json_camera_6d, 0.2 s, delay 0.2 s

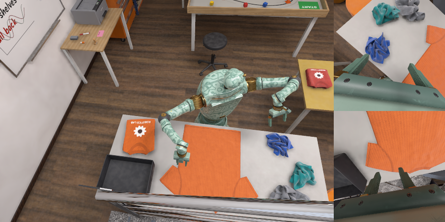R 109 388 1573, 4 73 68, 98 11 -18, 50. L 824 84 1603, 22 84 50, -94 31 -11, 110. Base. Camera 1766, -9 -53 -85
{"right": {"position": [0.109, 0.388, 1.573], "rotation": [0.208, -0.673, 0.710, 0.977, 0.111, -0.181], "gripper": 0.050}, "left": {"position": [0.824, 0.084, 1.603], "rotation": [0.246, 0.446, -0.860, -0.944, 0.312, -0.108], "gripper": 0.110}, "base": [0.000, 0.000, 0.000]}

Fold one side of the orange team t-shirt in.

{"right": {"position": [0.051, 0.422, 1.590], "rotation": [0.206, -0.669, 0.714, 0.978, 0.115, -0.174], "gripper": 0.050}, "left": {"position": [0.824, 0.084, 1.603], "rotation": [0.246, 0.447, -0.860, -0.944, 0.312, -0.108], "gripper": 0.110}, "base": [0.000, 0.000, 0.000]}
